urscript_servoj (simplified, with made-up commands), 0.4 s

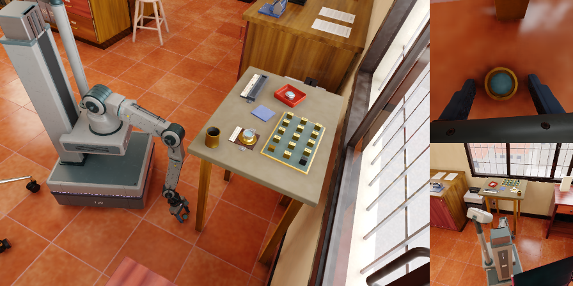R joints 14 100 -16 86 -16 -33 -149, 484 -234 21, 40 -18 -90, -42 -91 0, 67. Torso joints 109. Base. Camera 541 -1014 1516, 6 68 -73, 100 2 9
servoj([0.2520, 1.7383, -0.2737, 1.5058, -0.2707, -0.5740, -2.5958])
rq_move(101)
set_torso([0.109])
set_base([0.000, 0.000, 0.0000])

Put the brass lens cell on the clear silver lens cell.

servoj([0.2519, 1.7391, -0.2742, 1.5042, -0.2712, -0.5735, -2.5947])
rq_move(255)
set_base([0.000, 0.000, 0.0001])
